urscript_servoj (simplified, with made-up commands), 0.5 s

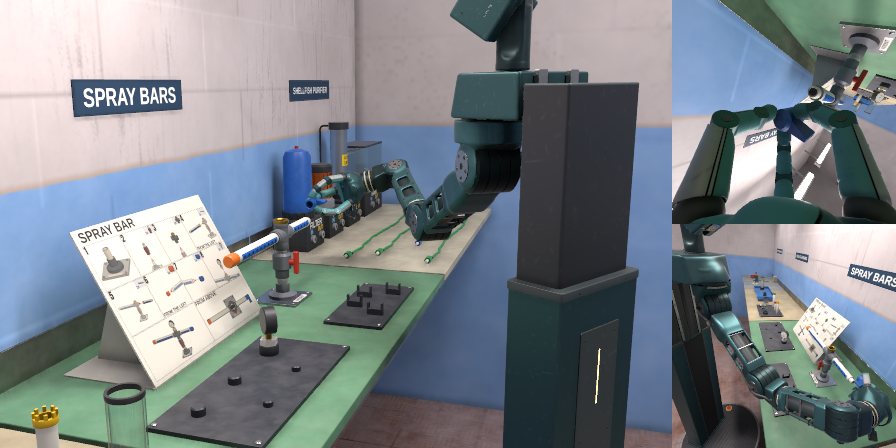R joints 25 55 61 66 -77 -151, 676 -21 202, 12 97 -23, -98 15 12, 22, tips 0 -18 152, 18 10 152, -16 10 152. Torso joints 593. Base. Camera -782 1040 504, 77 -60 -20, -62 -79 -1
servoj([0.4363, 0.9596, 1.0658, 1.1478, -1.3361, -2.6388])
rq_move(217)
set_thumb([0.000, -0.018, 0.152])
set_index([0.018, 0.010, 0.152])
set_middle([-0.016, 0.010, 0.152])
set_torso([0.593])
set_base([0.000, 0.000, 0.0000])

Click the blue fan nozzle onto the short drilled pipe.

servoj([0.4413, 0.9056, 0.9598, 1.2110, -1.2813, -2.6796])
rq_move(222)
set_thumb([0.000, 0.011, 0.134])
set_index([-0.018, -0.010, 0.124])
set_middle([0.020, -0.011, 0.123])
set_base([0.000, 0.000, 0.0006])
